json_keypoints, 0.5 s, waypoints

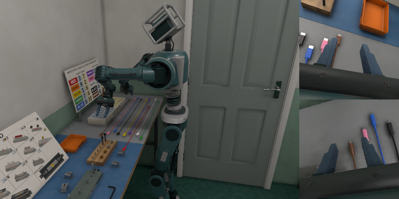R 424 -400 69, 0 -67 -74, -100 0 -1, 46. L 434 172 118, 4 76 -64, 99 3 11, 45. Base. Camera -149 1355 711, 20 -91 -36, -98 -21 0
{"right": {"points": [423.5, -319.0, 157.5, 457.0, -399.8, 68.9, 391.0, -399.8, 68.5]}, "left": {"points": [428.9, 80.2, 195.5, 466.5, 173.1, 121.8, 401.4, 170.8, 114.8]}, "base": [0.0, 0.0, 0.000]}

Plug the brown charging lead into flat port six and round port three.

{"right": {"points": [423.7, -318.8, 145.3, 457.0, -399.7, 56.8, 391.0, -399.8, 56.6]}, "left": {"points": [421.7, 117.6, 124.0, 452.6, 218.7, 58.4, 387.1, 217.3, 58.2]}, "base": [-0.2, 0.3, 0.000]}
